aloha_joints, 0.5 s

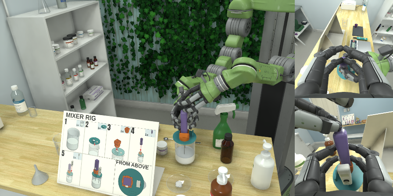R joints -6 25 32 49 67 -51 59, 798 19 200, 74 64 -21, 62 -77 -14, 20, tips 19 -19 145, 18 17 144, -18 21 146, -18 -21 146. L joints -2 47 43 21 65 -86 68, 801 15 287, 53 -64 -56, -77 -63 -1, 0, tips 18 5 146, 18 -8 146, -18 -7 145, -18 6 145. Torso joints 736. Base. Camera 1424 572 769, -56 -69 -47, -75 66 -7
[-0.038, 0.828, 0.756, 0.375, 1.143, -1.503, 1.187, 0.00, 0.018, 0.005, 0.146, 0.018, -0.008, 0.146, -0.018, -0.007, 0.145, -0.018, 0.006, 0.145, -0.106, 0.429, 0.556, 0.857, 1.166, -0.892, 1.034, 0.16, 0.019, -0.019, 0.145, 0.018, 0.017, 0.144, -0.018, 0.021, 0.146, -0.018, -0.021, 0.146, 0.736, 0.000, 0.000, 0.000]

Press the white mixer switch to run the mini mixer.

[-0.038, 0.832, 0.735, 0.366, 1.137, -1.497, 1.177, 0.00, 0.018, 0.002, 0.145, 0.018, -0.005, 0.145, -0.018, -0.003, 0.144, -0.018, 0.003, 0.144, -0.104, 0.434, 0.553, 0.852, 1.171, -0.892, 1.034, 0.05, 0.019, 0.010, 0.129, 0.018, -0.021, 0.120, -0.018, -0.024, 0.117, -0.018, 0.023, 0.117, 0.735, 0.000, 0.000, 0.000]
